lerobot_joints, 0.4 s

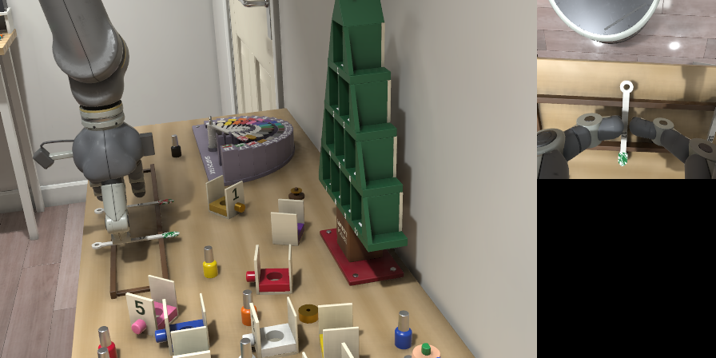R joints 8 39 -9 130 23 15 -103, 434 -114 29, 0 0 -100, 53 85 0, 6, tips 0 -15 158, 30 125 157, 0 14 161, -30 123 159. Torso joints 816. Camera -6 -944 513, 61 68 -41, 72 -69 -6
{"j1.pos": 8.0, "j2.pos": 38.6, "j3.pos": -9.5, "j4.pos": 129.7, "j5.pos": 22.6, "j6.pos": 15.5, "j7.pos": -103.3, "grip.pos": 4, "thumb_x.pos": 0.0, "thumb_y.pos": -15.5, "thumb_z.pos": 157.7, "index_x.pos": 30.3, "index_y.pos": 124.5, "index_z.pos": 157.2, "middle_x.pos": 0.0, "middle_y.pos": 13.5, "middle_z.pos": 160.6, "ring_x.pos": -30.3, "ring_y.pos": 122.6, "ring_z.pos": 158.9, "t1.pos": 816.5}

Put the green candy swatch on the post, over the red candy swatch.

{"j1.pos": 12.3, "j2.pos": 40.1, "j3.pos": -6.0, "j4.pos": 129.7, "j5.pos": 24.0, "j6.pos": 12.8, "j7.pos": -104.7, "grip.pos": 4, "thumb_x.pos": 0.0, "thumb_y.pos": -15.3, "thumb_z.pos": 157.7, "index_x.pos": 30.3, "index_y.pos": 124.5, "index_z.pos": 157.3, "middle_x.pos": 0.0, "middle_y.pos": 13.6, "middle_z.pos": 160.5, "ring_x.pos": -30.3, "ring_y.pos": 125.2, "ring_z.pos": 156.4, "t1.pos": 816.5}
